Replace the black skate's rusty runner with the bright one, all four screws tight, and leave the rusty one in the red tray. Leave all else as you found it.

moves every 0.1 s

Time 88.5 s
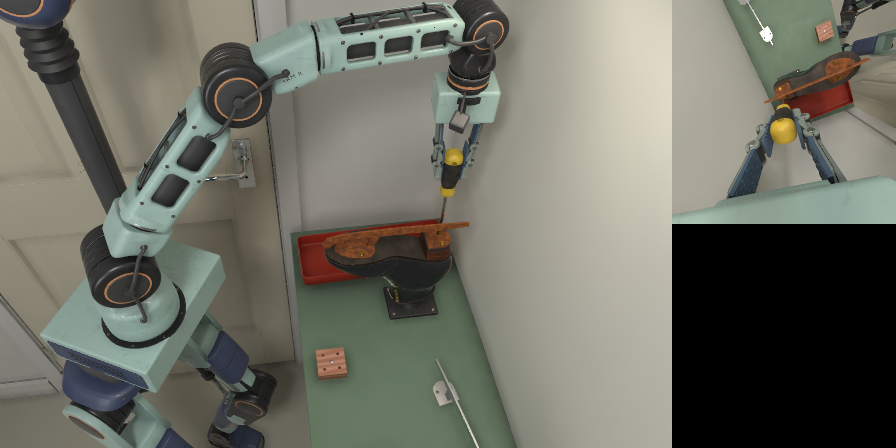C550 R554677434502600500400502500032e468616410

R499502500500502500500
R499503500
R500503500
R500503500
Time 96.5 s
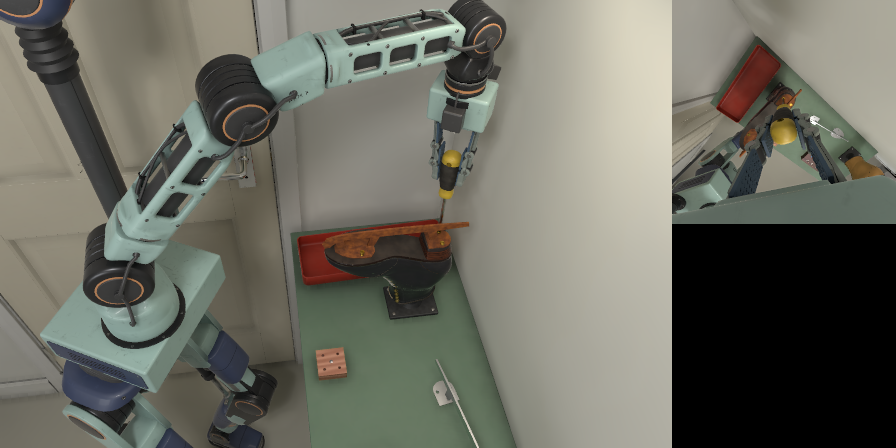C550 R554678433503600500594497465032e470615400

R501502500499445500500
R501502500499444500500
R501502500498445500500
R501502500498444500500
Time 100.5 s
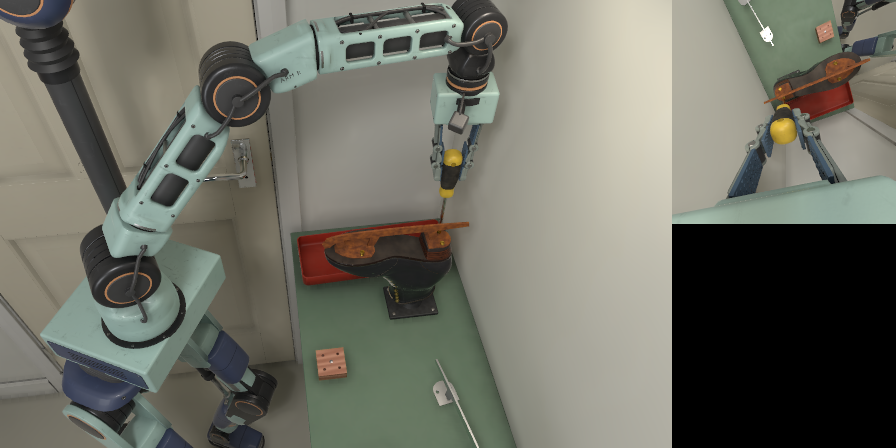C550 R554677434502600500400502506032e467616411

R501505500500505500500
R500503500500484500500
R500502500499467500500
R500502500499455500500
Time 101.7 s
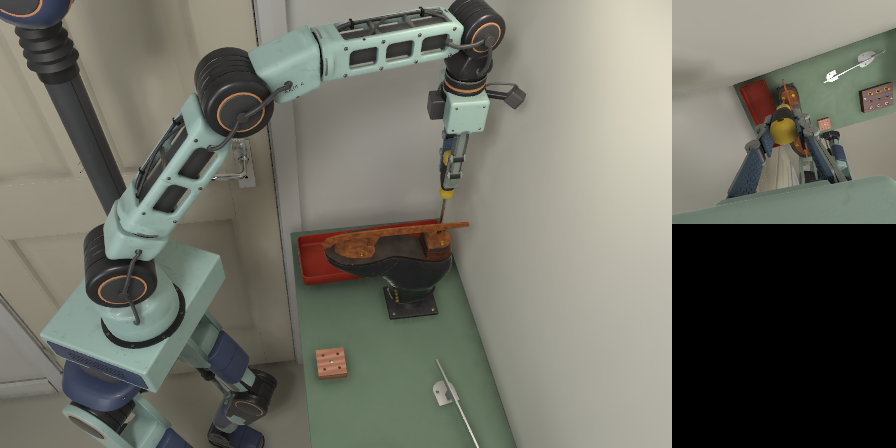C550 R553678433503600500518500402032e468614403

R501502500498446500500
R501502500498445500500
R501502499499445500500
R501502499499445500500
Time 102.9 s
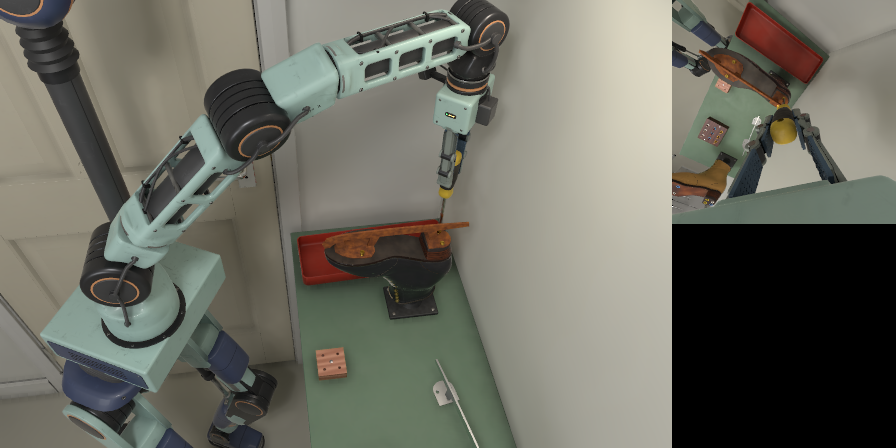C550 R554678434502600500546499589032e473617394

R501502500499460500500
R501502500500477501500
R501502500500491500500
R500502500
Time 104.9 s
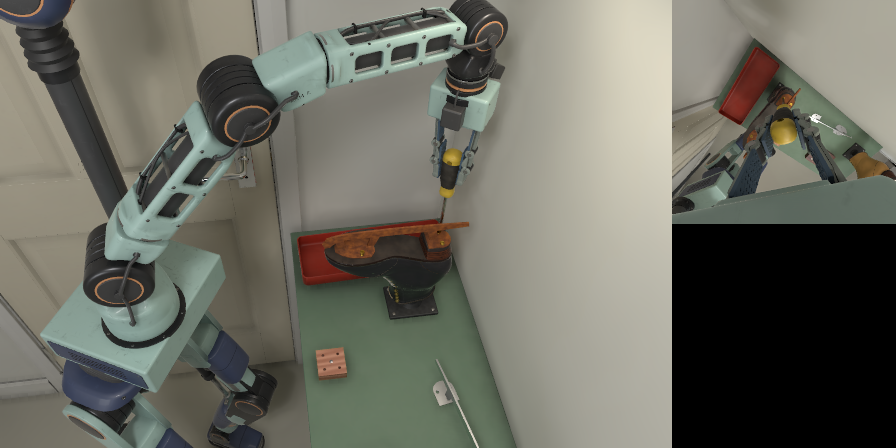C550 R554677433503600501581498442032e470614400

R500499501501555500500
R500500500501554500500
R499500500502554500500
R499499500502554499500e496499510
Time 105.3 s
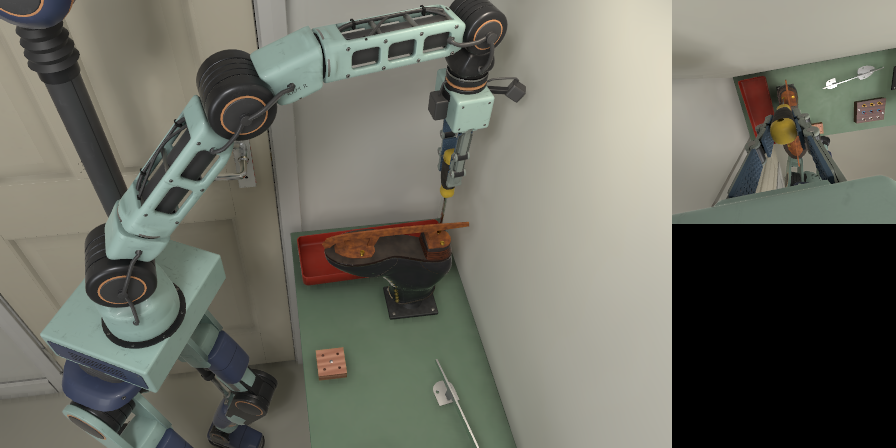C550 R554677433503600500512500401032e469614403

R500500500501555500500
R500500501501556500500
R501500500501555500500
R501499500502554500500
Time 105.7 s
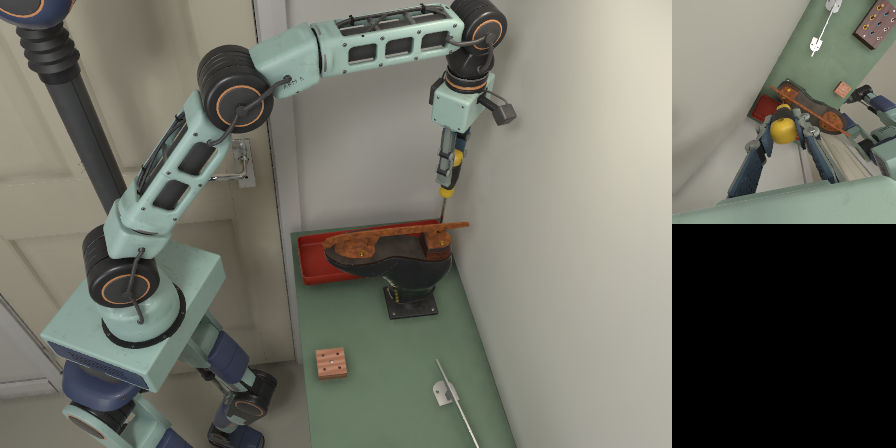C550 R554677434502600499434501425032e468615407

R500500501502554500500
R500500500501554500500
R500500500501547500500
R501500500501538500500
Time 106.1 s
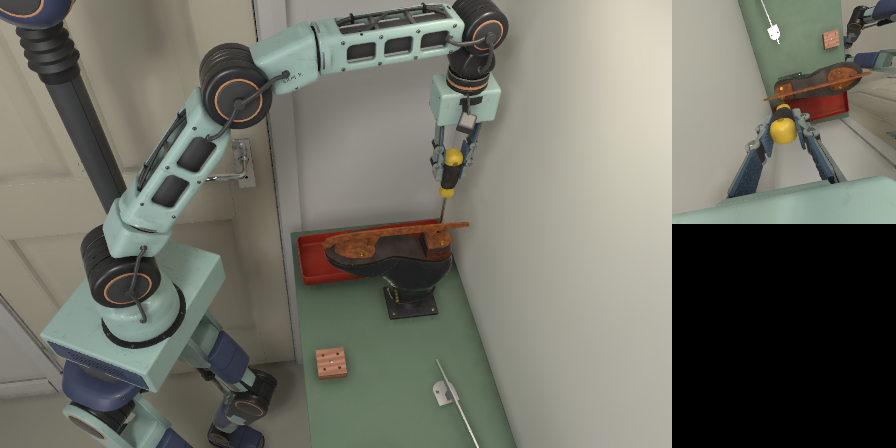C550 R554677434502600500400502494032e467616410

R500502499500522500500
R500504500500505500500
R500503500500484500500
R500502500499467500500
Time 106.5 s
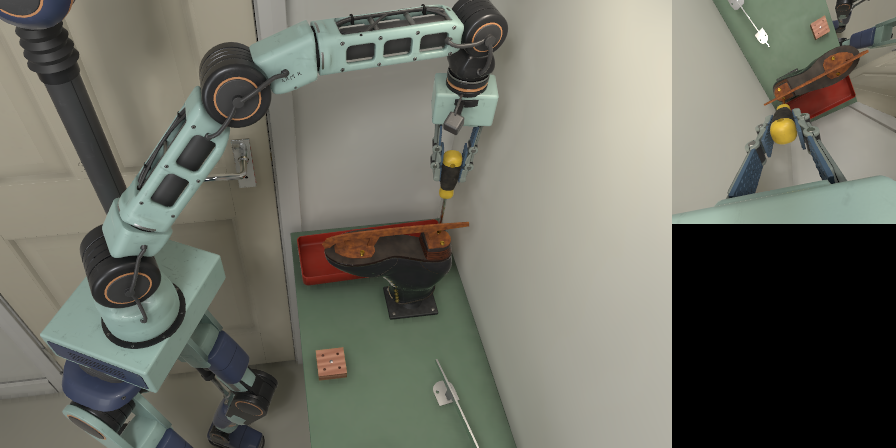C550 R554678434502600500400502503032e467616410

R500502500499456500500
R500502500499449500500
R500502499499446500500
R500502499499446500500
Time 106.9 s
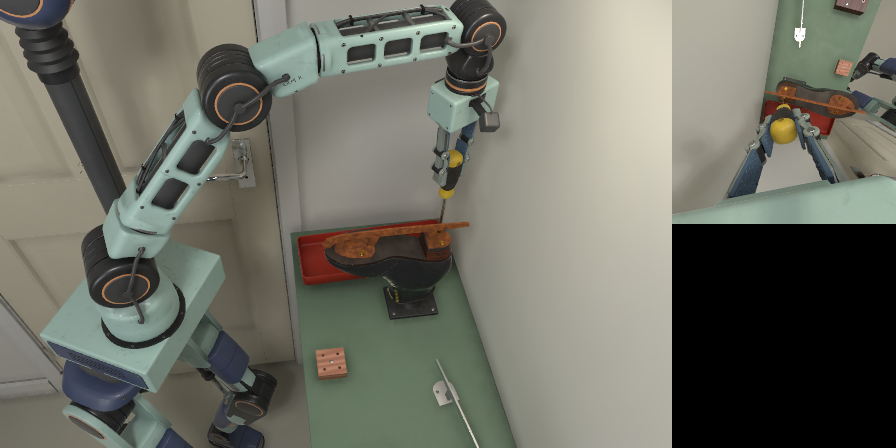C550 R554678434502600500424502435032e468615407

R500502500498445500500
R501502500498445500500
R501502499498445500500
R501502499499444500500
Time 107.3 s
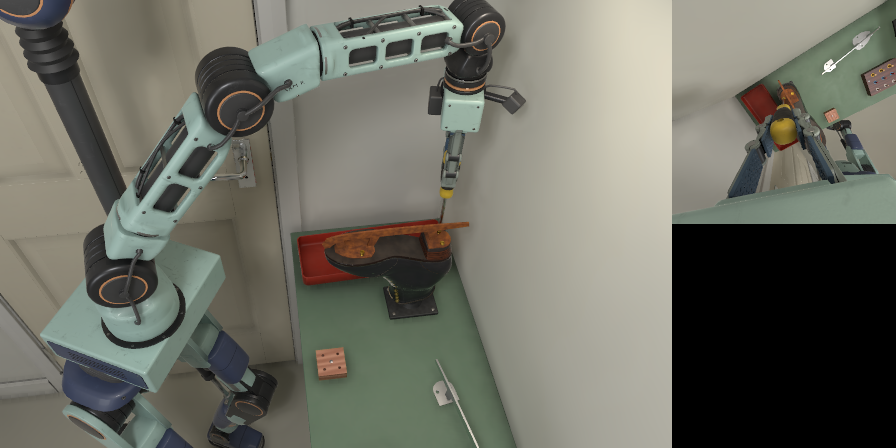C550 R553678434503600500498500400032e468614404

R501502499499446500500
R501502499498445500500
R501502500498445500500
R501502500498445500500
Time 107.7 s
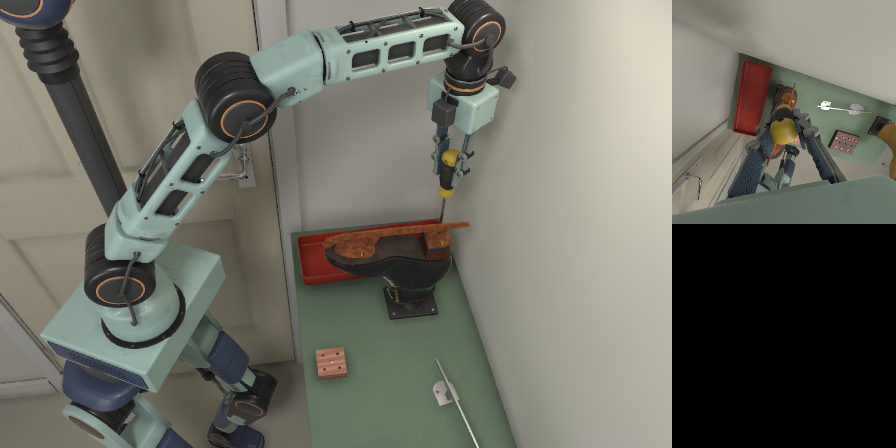C550 R553678433503600500572498430032e469615401

R501502499499445500500
R501502499499445500500
R501502500499444500500
R502502500498444500500
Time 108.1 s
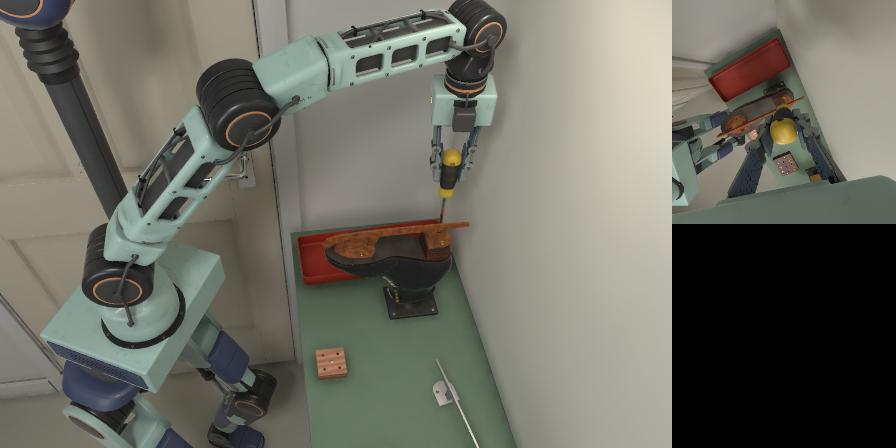C550 R554677433503600501600497505032e471615397

R501502500498444500500
R501502500499444500500
R501502500499444500500
R501502501498445501500
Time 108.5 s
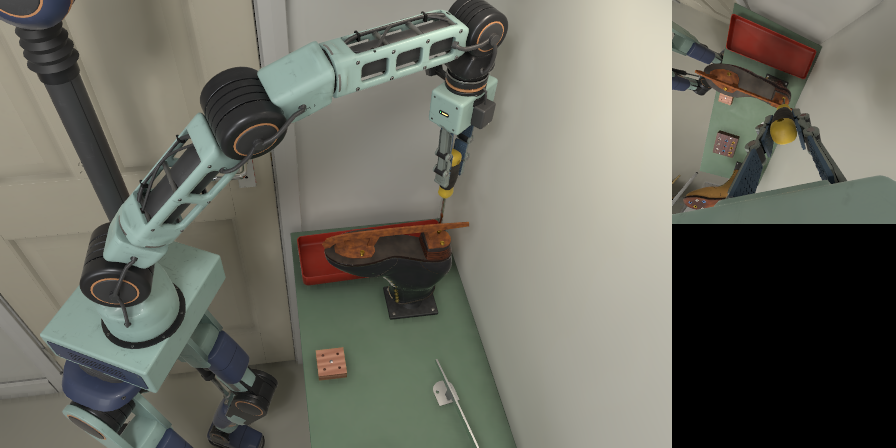C550 R554677433503600501563498577032e473616394

R501502501498451501500
R501502500499460500500
R501502499500476500500
hold
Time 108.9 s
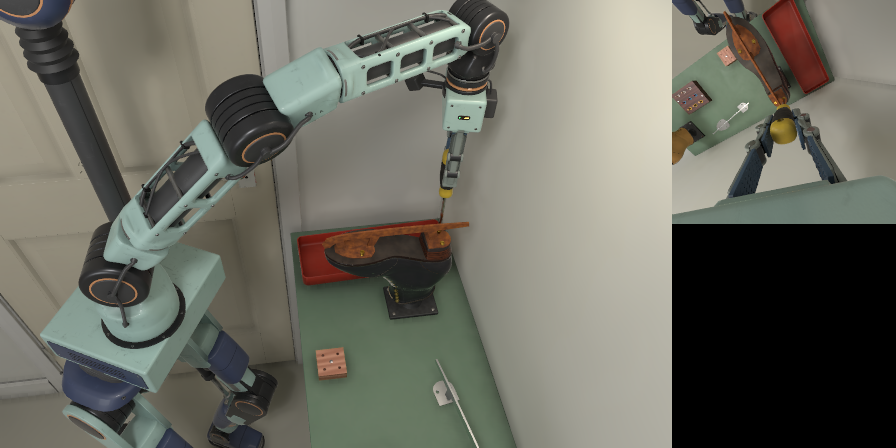C550 R554677433502600501511499599032e474617393

hold
hold
R500499500500501500500
R500497500500504500500
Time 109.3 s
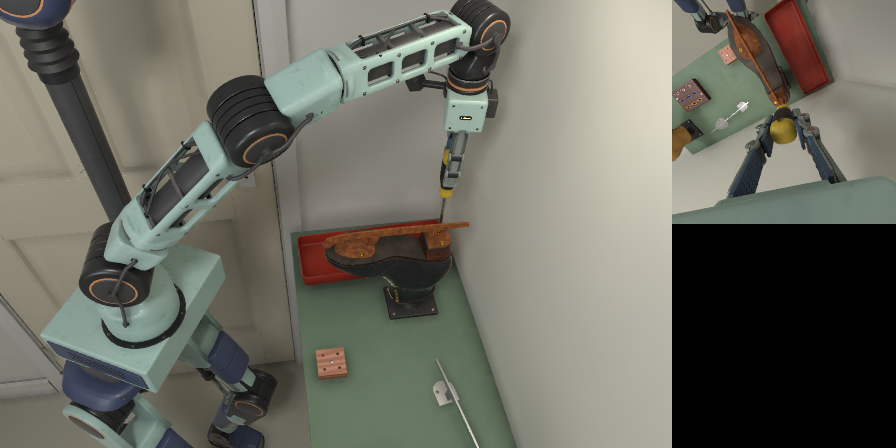C550 R554677433502600501511499599032e474618393

R500497500500517500500
R500499500501532500500
R500500500501543500500
R500500499501551499500
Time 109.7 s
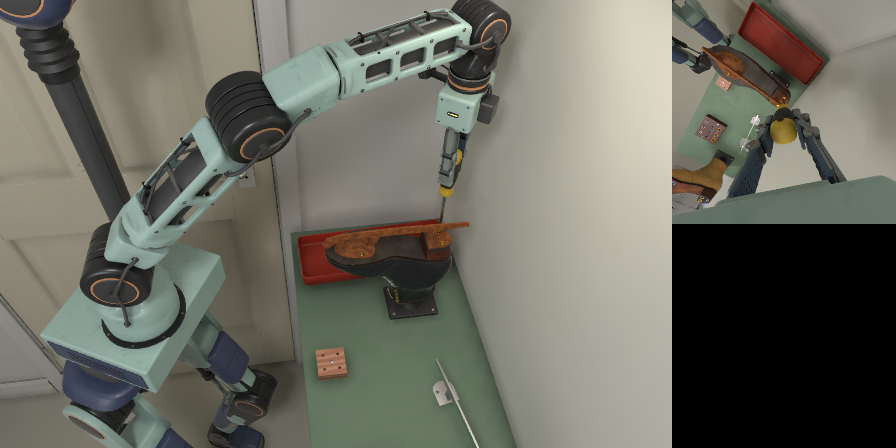C550 R554677433502600501560498580032e474617394

R500500499501555499500
R499499500502553500500
R499499500502553500500
R499500499501555500500
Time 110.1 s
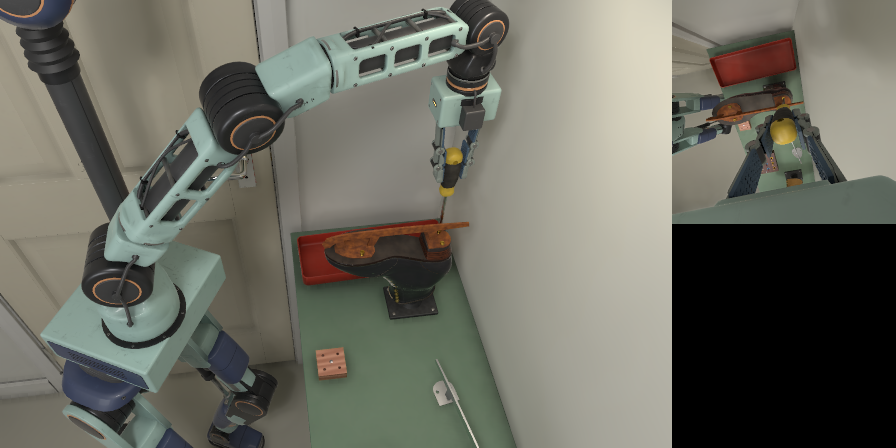C550 R554677433503600501599497510032e471615397

R499500500501554500500
R500500500501554500500
R500500500501554500500
R500499500502554500500e495497510
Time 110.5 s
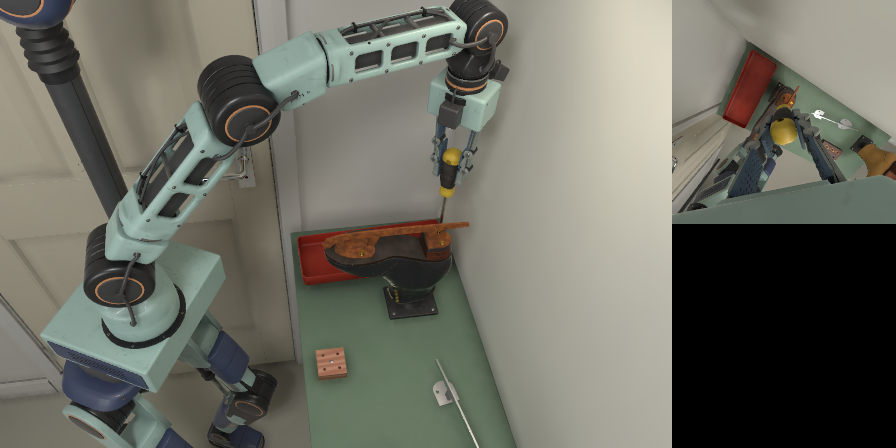C550 R554677433502600500574498433032e470615400

R500499500502554499500
R499500501501554499500
R500500500501554500500
R500500501502555500500
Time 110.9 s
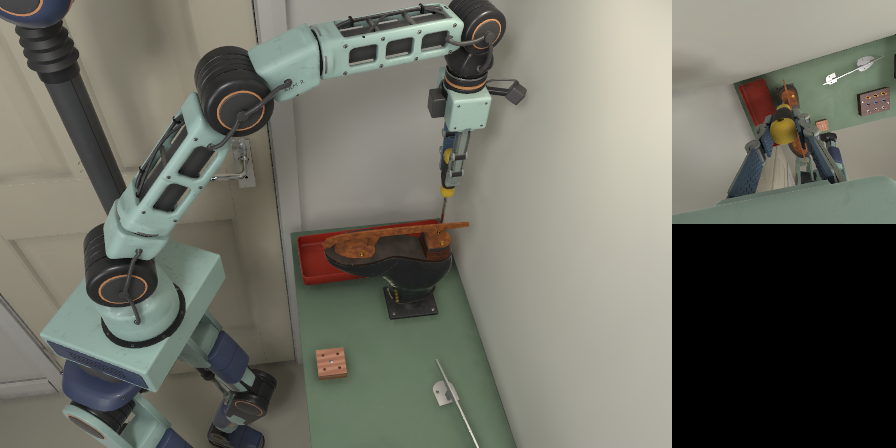C550 R554677433503600500501500400032e468614404

R500500500502555500500
R500500500501554500500
R500500501501554500500
R500500501502554500500
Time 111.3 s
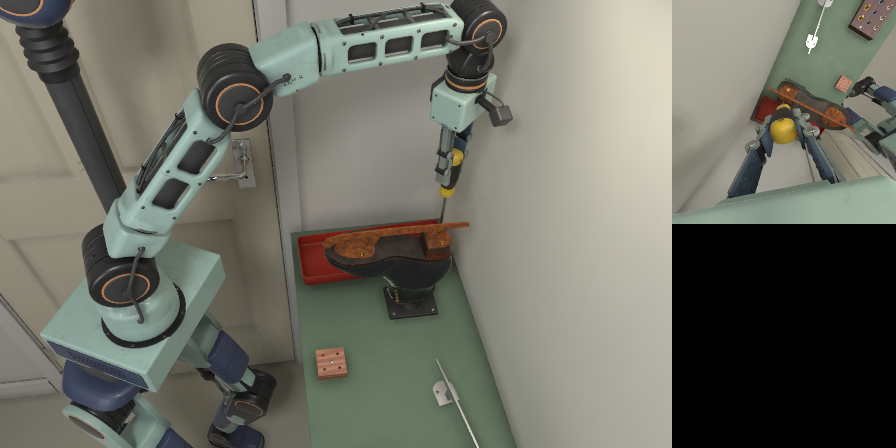C550 R554677434502600499427501431032e468615407

R501499500502555500500
R501499499501554500500
R500500500501547500500
R500500500501539500500
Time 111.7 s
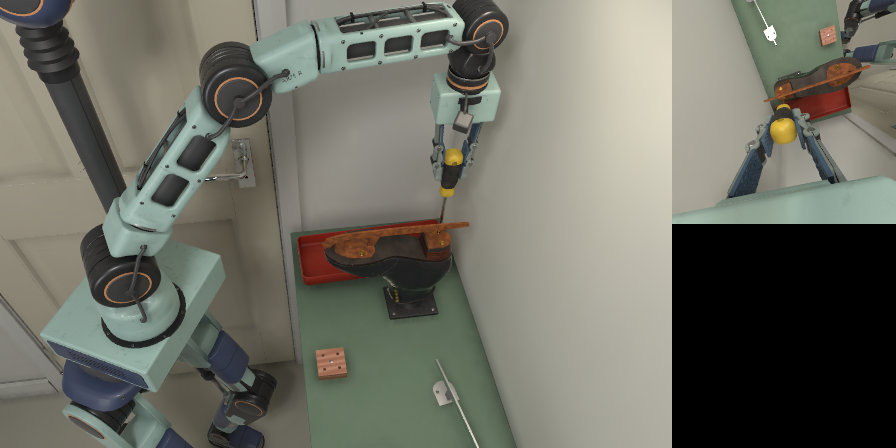C550 R554677434502600500400502500032e467615410

R500502500500523500500
R500504500500505500500
R500503500500484500500
R500502500499467500500
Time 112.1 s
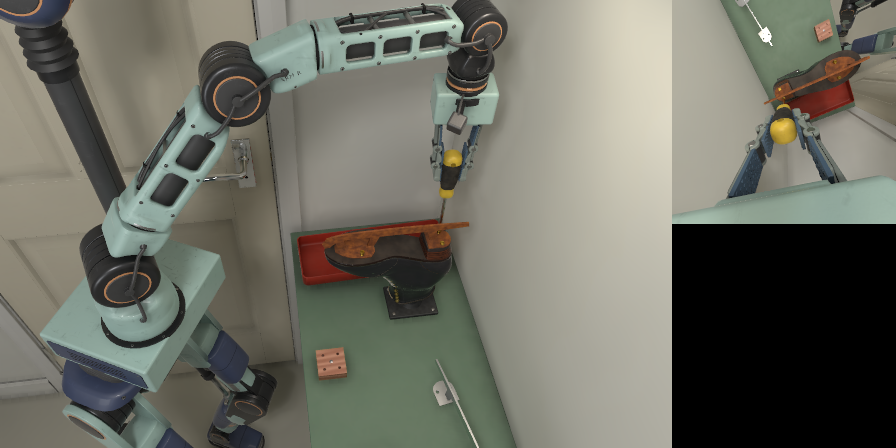C550 R554677434502600500400502496032e467615410

R500502500499456500500
R500502499499448500500
R500502499499445500500
R500502499498445500500
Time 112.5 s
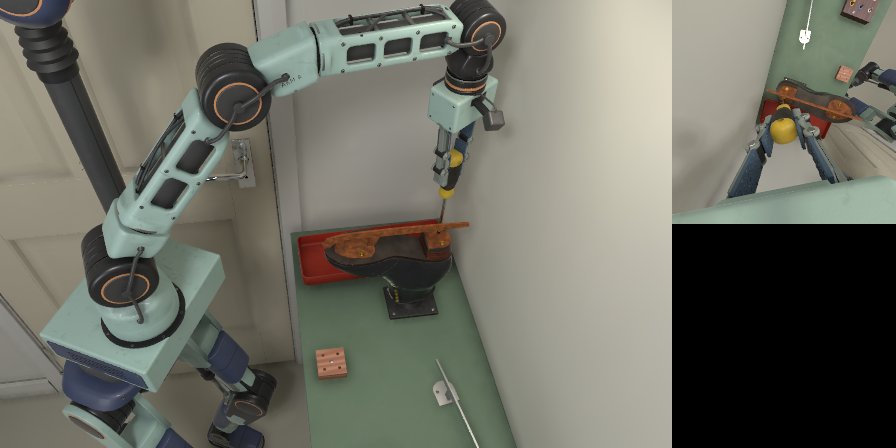C550 R553677434503600500431502428032e467614407

R501502500498444500500
R501502499498444500500
R501502499499446500500
R501502499499445500500
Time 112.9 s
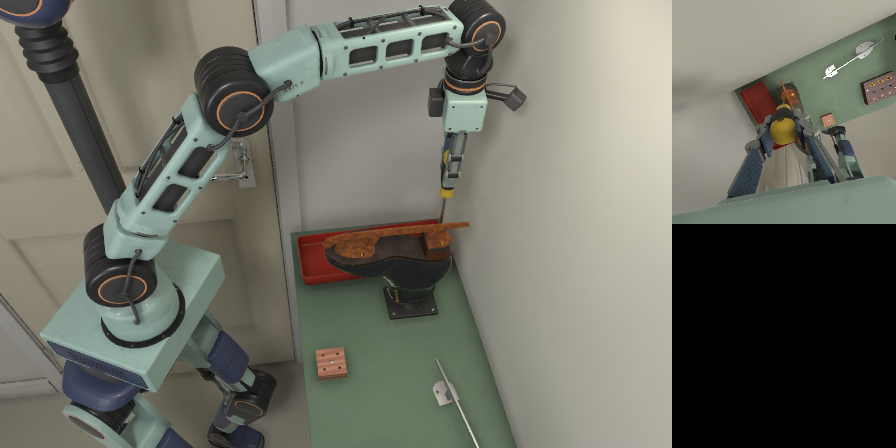C550 R553677433503600500507500400032e468614404

R501502500498446500500
R501502500498444500500
R501502499499445500500
R501502499499446500500
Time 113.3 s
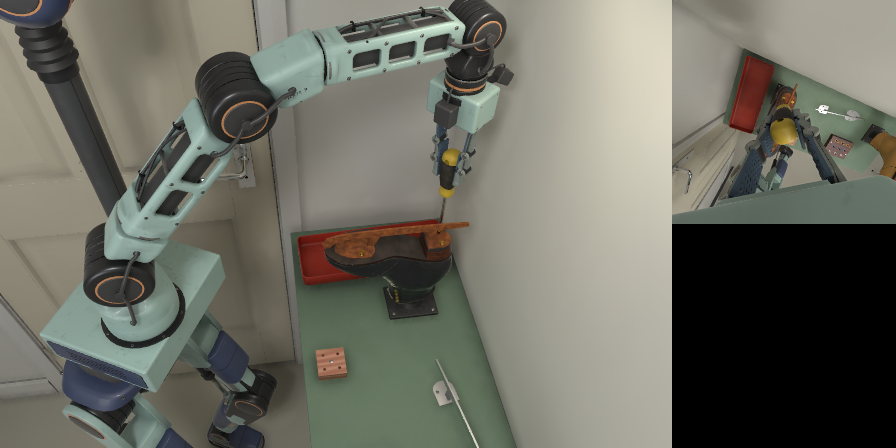C550 R554677433503600501579498438032e469614401

R501502500498444500500
R501502500498445500500
R501502500499444500500
R501502499499445500500
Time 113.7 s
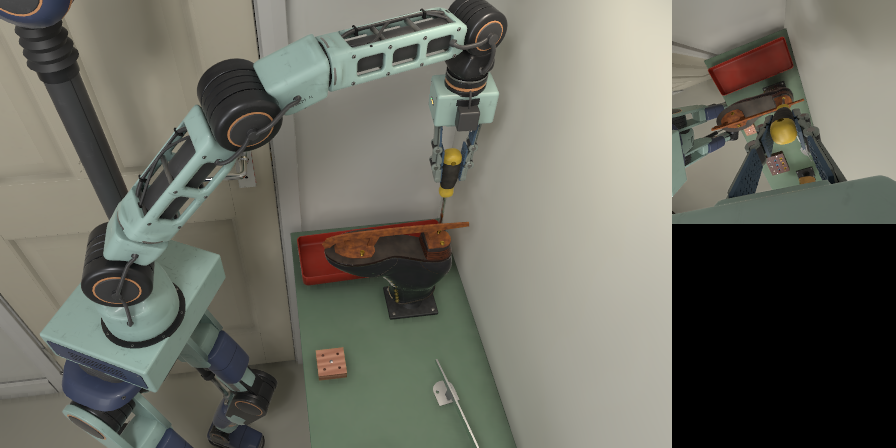C550 R554677433503600501599497517032e471615397

R501502500498445500500
R501502501498446500500
R502502500499445501500
R502502500499445501500
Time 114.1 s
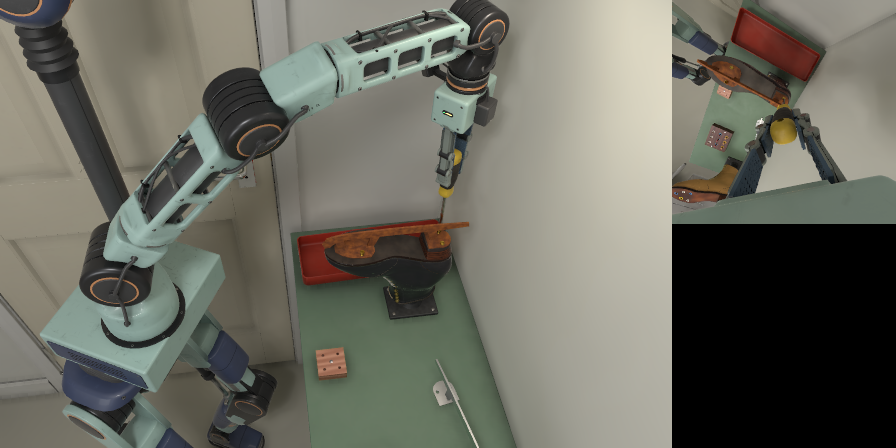C550 R554677433502600501555498584032e473616395

R501502500499452500500
R500502500499460500500
R501502500499477500500
R501502500500492500500
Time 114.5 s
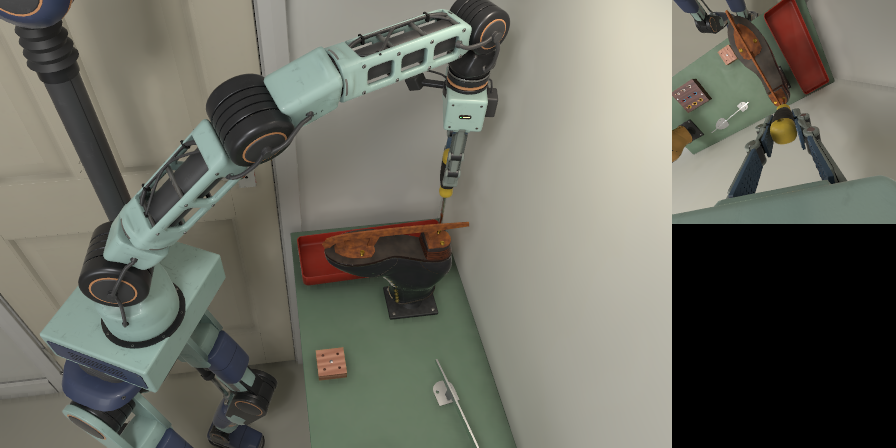C550 R554677433502600501510499599032e474617393

hold
R500502500500499500500
hold
hold
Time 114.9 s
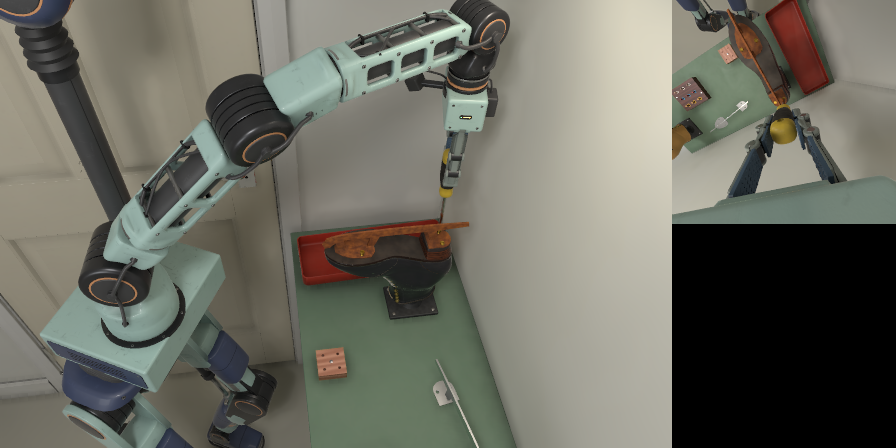C550 R554677433502600501509499600032e474617393

R501499500500501500500
R501497500500505500500
R500497500500520500500
R499498500501537499500
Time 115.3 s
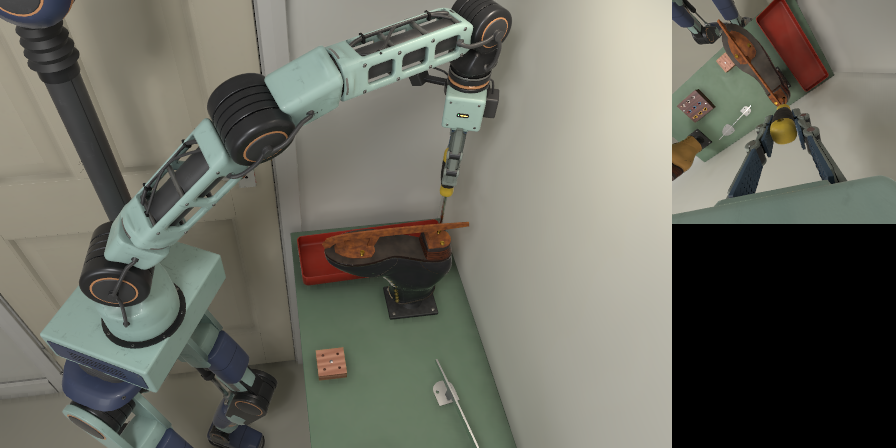C550 R554676433502600501530499595032e474617394

R499499499501548499500
R500500499502552500500
R500500500502553500500
R500499499501554500500
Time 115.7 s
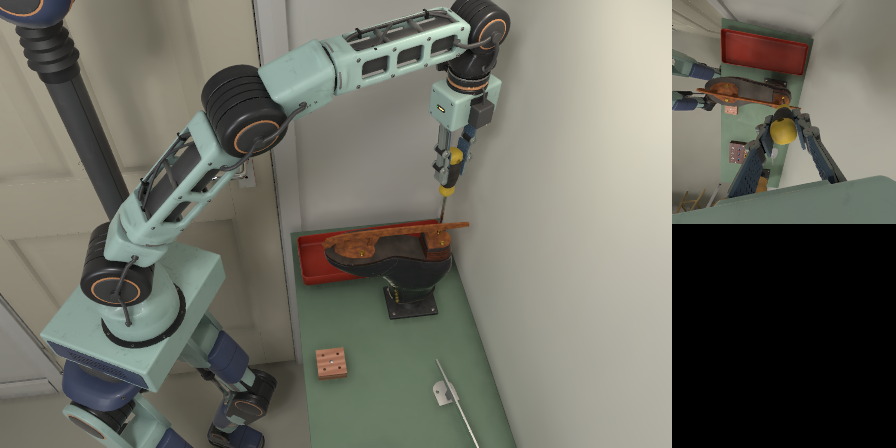C550 R554676433502600501589497545032e472616396

R499499500501555500500
R499500500501554500500
R500500500501554500500
R500500500502554500500
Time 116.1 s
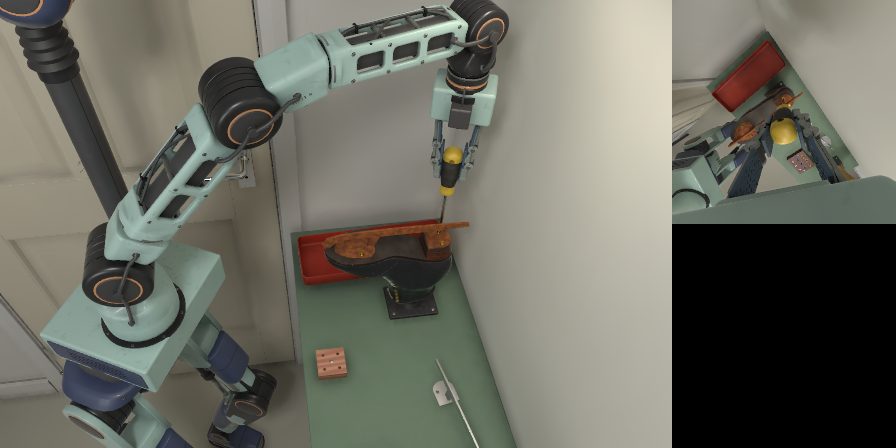C550 R554676433502600500594498465032e471615399

R499500500502554499500
R499499500501554500500
R500499500501555500500
R501500500501554500500
